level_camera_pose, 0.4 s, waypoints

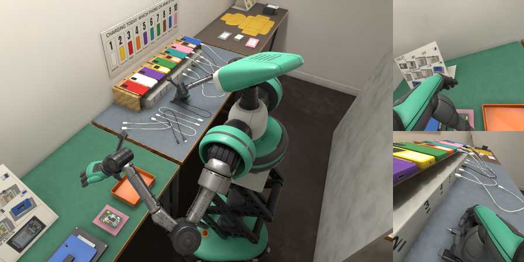R -63 1015 1270, -40 90 17, 50 5 87, 10, tips 18 30 106, 18 65 108, 6 44 74, -10 40 66, -21 39 60. L -297 812 525, 1 98 18, 100 0 -3, 96, tips 15 12 123, 21 -106 124, 4 -106 125, -13 -107 122, -28 -104 102. Base. Camera 1014, 5 72 70, 100 -6 0
R484754568460590517550505587010t500500500i500500500m500500500r500500500l500500500 L426703381501598518600500497096t500500500i500500500m500500500r500500500l500500500 B500500500

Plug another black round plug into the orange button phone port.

R485755568463590521550501587010i500500499l501499500
